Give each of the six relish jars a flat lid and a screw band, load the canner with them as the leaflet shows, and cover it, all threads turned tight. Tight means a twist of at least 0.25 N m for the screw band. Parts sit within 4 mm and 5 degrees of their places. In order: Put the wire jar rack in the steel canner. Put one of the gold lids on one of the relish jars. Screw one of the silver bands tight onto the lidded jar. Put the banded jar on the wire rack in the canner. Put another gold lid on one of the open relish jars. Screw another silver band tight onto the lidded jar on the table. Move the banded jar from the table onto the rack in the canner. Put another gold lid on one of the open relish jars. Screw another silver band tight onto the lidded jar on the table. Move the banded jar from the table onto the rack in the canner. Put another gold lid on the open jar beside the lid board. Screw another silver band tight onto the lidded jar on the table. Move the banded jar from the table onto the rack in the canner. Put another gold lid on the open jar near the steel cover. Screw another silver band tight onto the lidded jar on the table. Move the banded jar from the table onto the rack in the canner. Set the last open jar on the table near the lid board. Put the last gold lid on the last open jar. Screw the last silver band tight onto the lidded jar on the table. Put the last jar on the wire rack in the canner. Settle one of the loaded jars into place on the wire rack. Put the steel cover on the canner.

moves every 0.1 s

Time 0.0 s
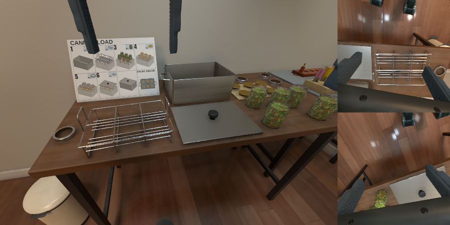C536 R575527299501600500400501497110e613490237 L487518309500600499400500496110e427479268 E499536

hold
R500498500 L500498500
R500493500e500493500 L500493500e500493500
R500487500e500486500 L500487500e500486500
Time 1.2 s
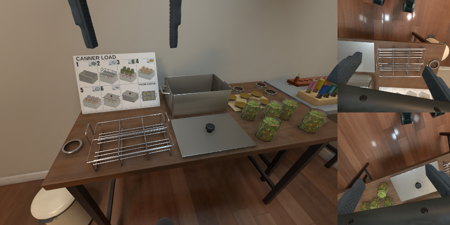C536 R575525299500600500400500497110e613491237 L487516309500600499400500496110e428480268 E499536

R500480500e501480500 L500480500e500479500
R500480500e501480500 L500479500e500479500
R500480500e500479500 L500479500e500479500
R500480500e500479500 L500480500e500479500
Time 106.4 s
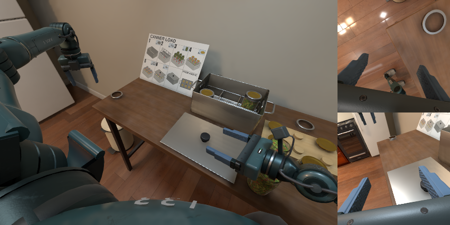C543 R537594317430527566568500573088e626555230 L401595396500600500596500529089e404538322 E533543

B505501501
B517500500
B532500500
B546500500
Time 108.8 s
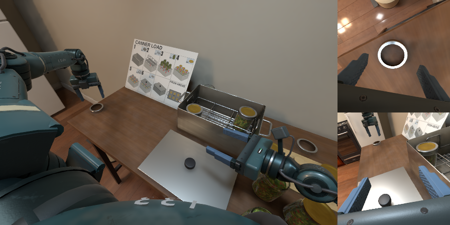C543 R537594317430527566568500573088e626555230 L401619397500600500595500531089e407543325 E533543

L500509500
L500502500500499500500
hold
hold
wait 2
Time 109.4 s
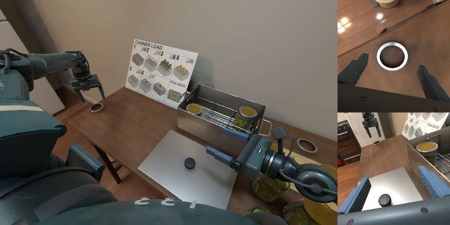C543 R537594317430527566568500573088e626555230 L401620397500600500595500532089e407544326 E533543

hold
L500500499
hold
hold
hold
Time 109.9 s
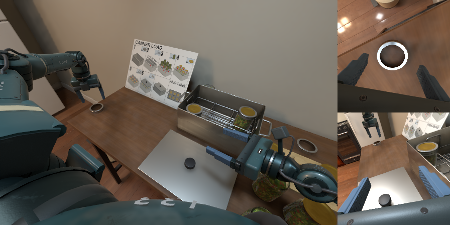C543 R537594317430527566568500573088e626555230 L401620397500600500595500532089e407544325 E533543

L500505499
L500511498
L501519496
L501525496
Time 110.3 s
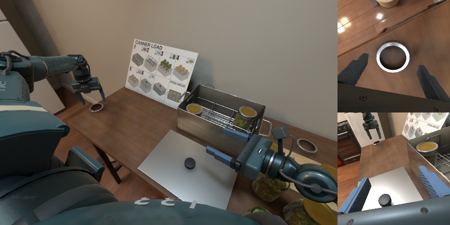C543 R537594317430527566568500573088e626555230 L401625396500600500595500532089e407545325 E533543

L501524497
L500520499
L500513500
L500508500
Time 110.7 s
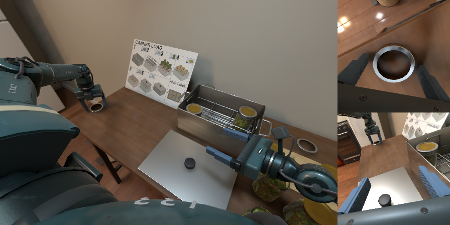C543 R537594317430527566568500573088e626555230 L401633395500600500595500532089e409548327 E533543

hold
hold
hold
L500500500500500500468
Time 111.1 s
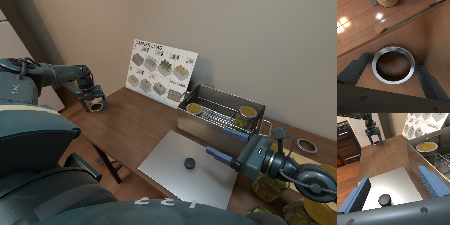C543 R537594317430527566568500573088e626555230 L401634395500600500595500532089e409549327 E533543

hold
hold
hold
hold
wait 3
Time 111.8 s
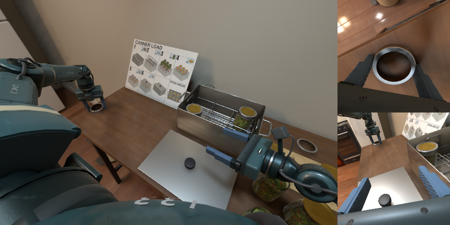C543 R537594317430527566568500573088e626555230 L401634395500600500595500532070e410549327 E533543

R504501496 L501493499
R510502491500499500500 L504485497
R520503482 L516481488
R530505474500499500500 L531481479500498500500
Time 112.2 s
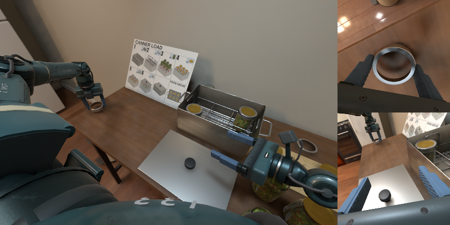C543 R541595314429527565568501573088e626566219 L404629393500600500595500532070e405546324 E533543

R535506468501498500500 L543485472500497500500
R538507465501497500500 L549489467500497499500
R541507464500497500500e497498448 L552491465500497499500
R541506464500497500500 L553491464499497499500
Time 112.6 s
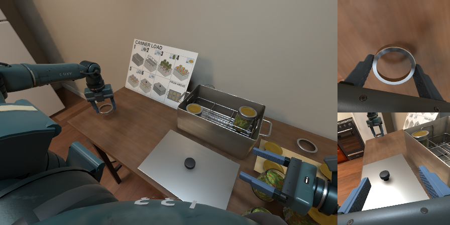C543 R558598299427527563565500576088e625573195 L424624380500600501593500536070e396545315 E533543

R541506465501498500500 L554491465499497499500
R541507465501498500500 L554491464499497500500
R539507467500498500500 L553491464499498500500
R535506472500498500500 L553491464499498500500
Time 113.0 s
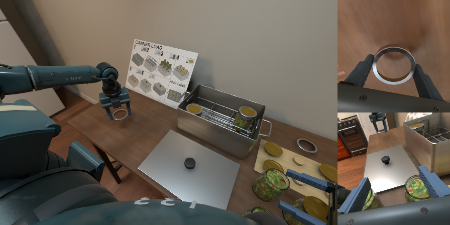C543 R576601284425527561563500578088e623565178 L447619365499600500592500540070e396545315 E533543

R525504480500498500500 L553491465499497499500
R516503487 L553491465499497499500e518494518
R508502494 L553491465499497499500e524491522
L553491464500497500500e530491526
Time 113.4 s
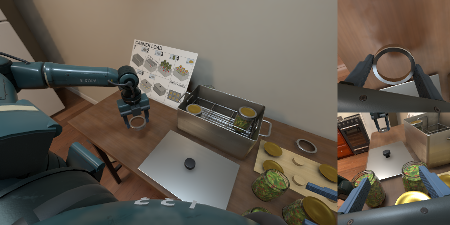C543 R584602277424527559561500579088e623562174 L470616350500600500590500543070e404543322 E533543

L553491464500497500500e534490527
L553490465499497499500
L553490465499497499500
L553491465500497500500
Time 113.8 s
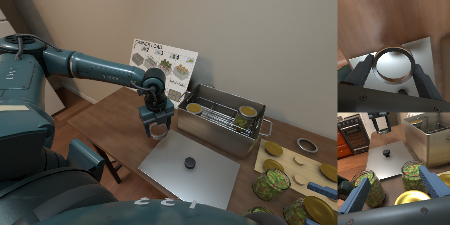C543 R583601277424527559561500579088e623561174 L493611336500600500588500547070e421537334 E533543

L553491464500497500500e558489522
L553491464499497499500e562489516
L553490465499497499500
L553490465500497499500
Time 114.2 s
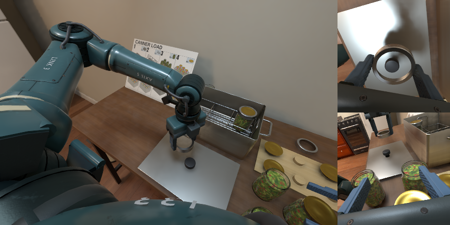C543 R583602278424527559561500579088e623561174 L516607321499600500586500551070e447533342 E533543

L553490465500497499500
L553491465500497499500
L552491465499497499500
L552491464499497500500e560493483
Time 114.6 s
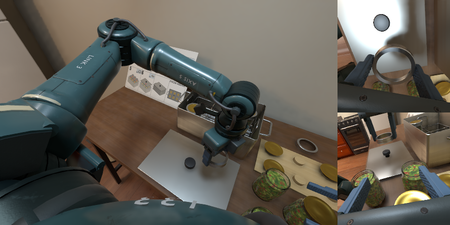C543 R583601278424527559561500579088e623561174 L539603306500600500584500555070e475532341 E533543

L553490465500497500500e559495478
L553490465501497499500e555498474
L549492467500497499500e548499472
L544492471
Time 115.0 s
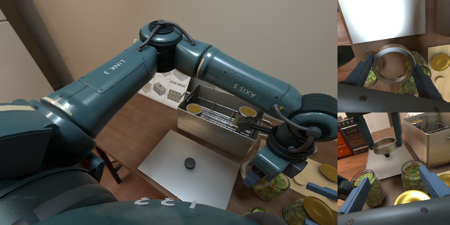C543 R583602278424527559561500579088e623561174 L561599291499600500581501559070e499531330 E533543

L533493479500499499500
L521496487500499499500
L510498495
hold
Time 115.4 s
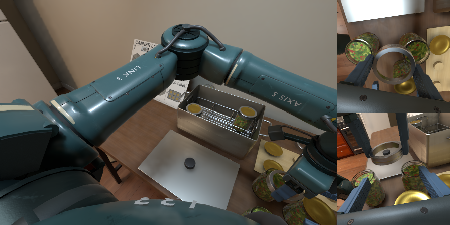C543 R583602278424527559561500579088e623561174 L572597285500600500580500560070e509531322 E533543

hold
hold
hold
B500500499
B504496490
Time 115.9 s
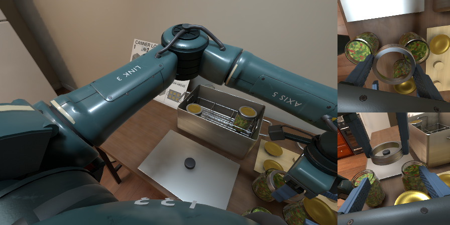C543 R583602278424527559562500579088e623561174 L572597285500600500580500560070e508531323 E533543

B513488473
B521480457
B525476449
B523478453
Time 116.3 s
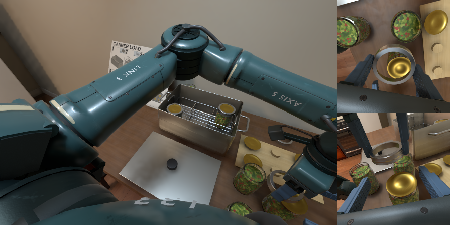C543 R583602277424527559562500579088e622561174 L572597285500600500580500560070e508531322 E533543

B516485466
hold
hold
hold
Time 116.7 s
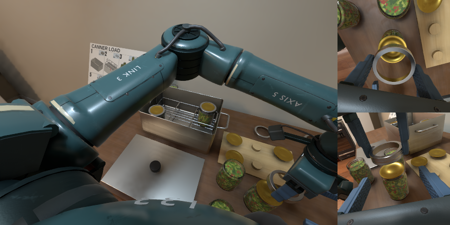C543 R583602278424527559561500579088e623561174 L572597285500600500580500560070e508531323 E533543

hold
hold
hold
hold
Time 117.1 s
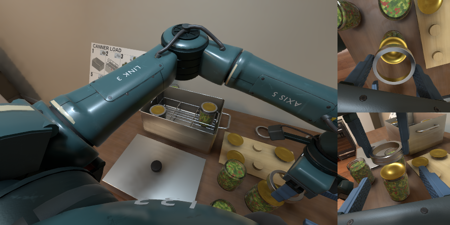C543 R583602278424527559561500579088e623561174 L572597285500600500580500560070e508531323 E533543

R497505501 L500501500
R494511503 L500503499
R488520507 L500507499
R484526510 L501509499
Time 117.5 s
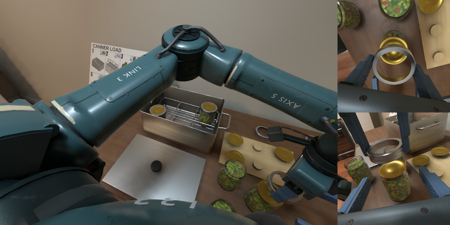C543 R581607279424527559561500579088e622565176 L572599285500600500580500560070e509531323 E533543

R480529513 L501510498
R479528514 L500509498
R480523514 L500507499
R484518512 L500504499
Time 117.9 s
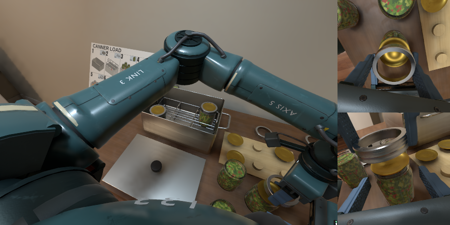C543 R572618285424527559561500579088e620576182 L572602284500600500580500560070e509533322 E533543

R489512509 L500502499
R493507505 L500501500
R497503502
hold
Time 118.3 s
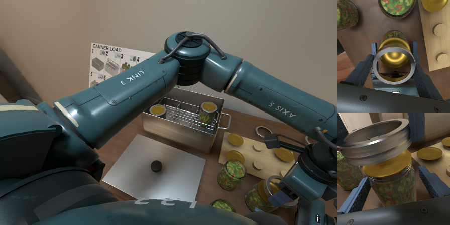C543 R568622287424527559561500579088e619580185 L572603284500600500580500560070e510534322 E533543

hold
R500500500500500500462
hold
hold
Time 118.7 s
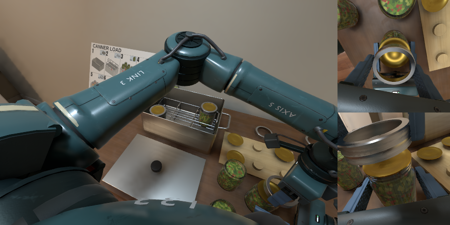C543 R568622287424527559561500579072e619580185 L572603284500600500580500560070e510534322 E533543

hold
hold
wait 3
L498505503
L496511505
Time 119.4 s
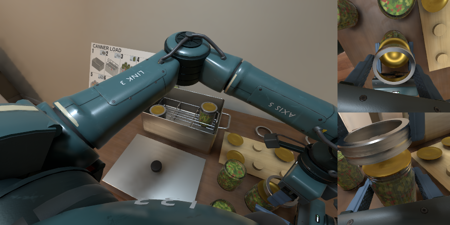C543 R568622287424527559561500579068e619580185 L572604284500600500580500560070e509534323 E533543

L496513504
L498511501
L500506500
L500502500
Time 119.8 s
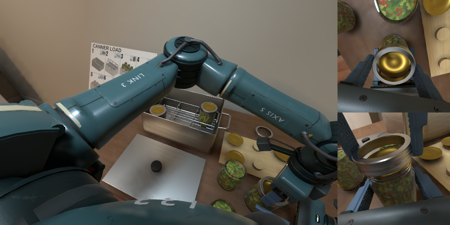C543 R568622287424527559561500579068e619580185 L571608285500600500580500560070e509536323 E533543

hold
hold
L500501500
L500502500
L500505500
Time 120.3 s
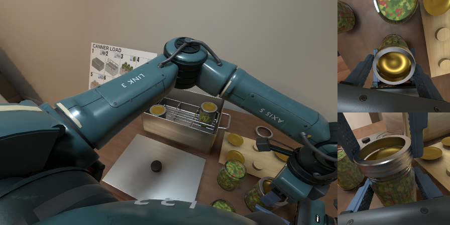C543 R568622287424527559561500579068e619580185 L571609285500600500580500560070e509536323 E533543

L501506500
hold
L500501500
hold
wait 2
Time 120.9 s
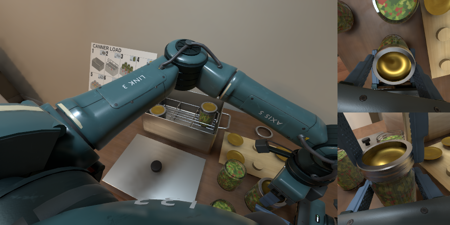C543 R568622287424527559561500579068e619580185 L571610285500600500580500560070e509537323 E533543

L500503500
L500506500500502500500
L500505500500511500500
L500503500500523499500
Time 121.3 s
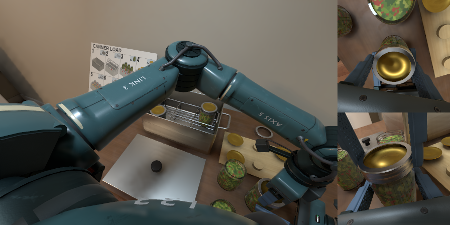C543 R568622287424527559562500579068e620580185 L571611286499600500586501551070e509538323 E533543

L500503500500538499500
L500503500500549500500
L500503500500554500500
L500503500500555500500
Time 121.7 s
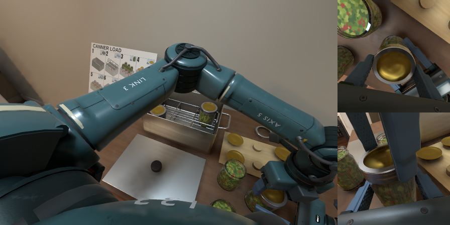C543 R568622287424527559562500579068e620580185 L571611285500600500598500483070e509539323 E533543

L500503500500556500500
L500503500500556500500
L500503501500556500500
L500503501500556500500
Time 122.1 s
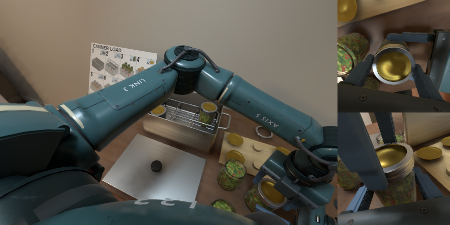C543 R568622287424527559562500579068e620580185 L571611286500600500554500416070e509540324 E533543

L500503501500555500500
L500503501501555500500
L501503501501556500500
L501503501501556500500
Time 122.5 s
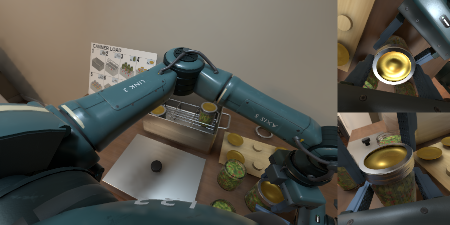C543 R568622287424527559562500579068e620580185 L571612286500600500476500403070e508541324 E533543

L501503501501555500500
L501503501501555500500
L501503501501556500500
L501503501501556500500
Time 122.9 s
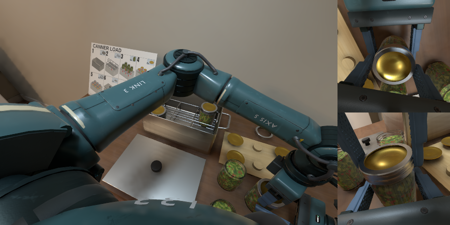C543 R568622287424527559562500579068e620580185 L571612286500600499413499450070e508542324 E533543

L501503500501555500500
L501503500501555500500
L501503500501556500500
L501503500501556500500
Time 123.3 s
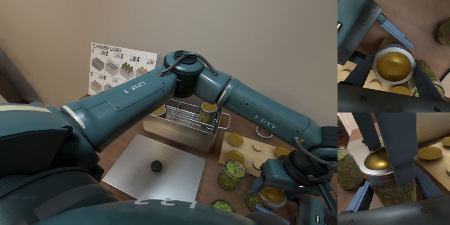C543 R568622287424527559562500579068e620580185 L571612286500600500404500529070e508543324 E533543

L501503500501556500500
L501503500501555500500
L501503500501555500500
L501503500501556500500
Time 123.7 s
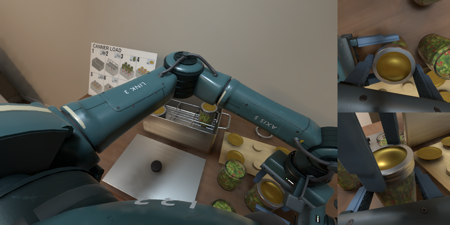C543 R568622287424527559562500579068e620580185 L571612286500600500455500589070e508543324 E533543

L501503500501556500500
L501503500501554500500
L501503500501544500500
L501503500501532500500
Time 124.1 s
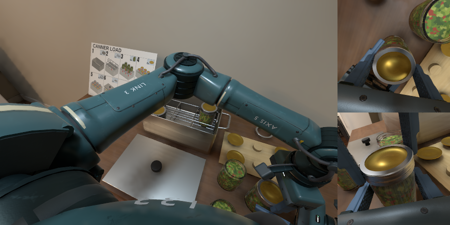C543 R568622287424527559562500579068e620580185 L571612286500600499523501597070e508544324 E533543

L501503500501518500500
hold
hold
L501501500501500499510
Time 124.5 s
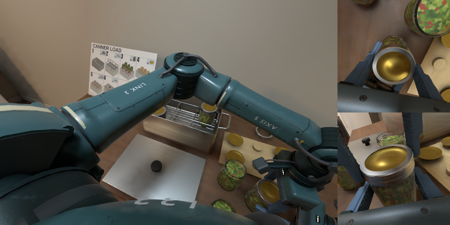C543 R568622287424527559562500579068e620580185 L571612286500600499533501594071e508544324 E533543

L501500500501498499500
L500499500500490500500
L500499500500479500500
L500500500500464500500
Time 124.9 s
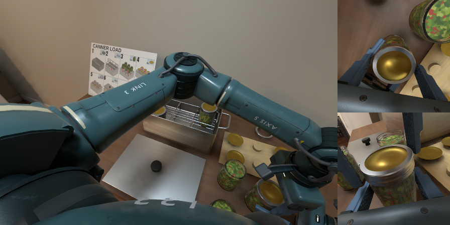C543 R568622287424527559561500579068e619580185 L571612286500600500511500599080e508544324 E533543

L500500500500453500500
L500500501500448500500
L500500501500447499500
L500500500500447499500e500497500
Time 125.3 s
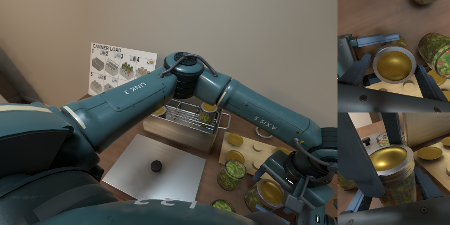C543 R568622287424527559561500579068e619580185 L571612286500600500439500579080e508544324 E533543

L500500500499447500500
L500500500499447500500
L499500501500446500500
L499500501500446500500
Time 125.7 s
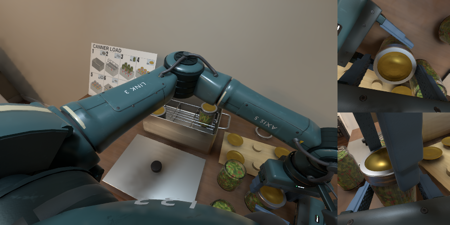C543 R568622287424527559561500579068e619580185 L571613286500600500401500512080e508543324 E533543

L499500501500447500500
L500500500500447499500e501496499
L500500500500449499500
L499500499499459500500
